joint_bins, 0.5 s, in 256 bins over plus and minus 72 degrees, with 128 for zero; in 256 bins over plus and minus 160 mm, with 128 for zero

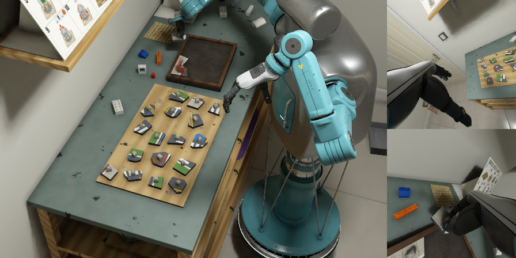R joints 122 82 -122 116 -123 99 -61, 413 -509 121, 0 1 -100, 8 -100 -1, 4, tips 15 33 124, 15 61 125, 6 44 72. L joints 135 61 -63 107 98 -115 48, 388 310 475, 0 0 -100, -100 0 0, 96, tips 15 12 123, 21 -106 124, 4 -106 125. Torso joints 271. Base. Camera 781 1353 1509, -16 -68 -72, -98 21 2

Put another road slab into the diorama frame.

122 144 129 128 129 139 150 3 128 128 128 128 128 128 128 128 128 128 128 128 128 128 128 128 255 128 128 128 128 128 128 128 128 128 128 128 128 128
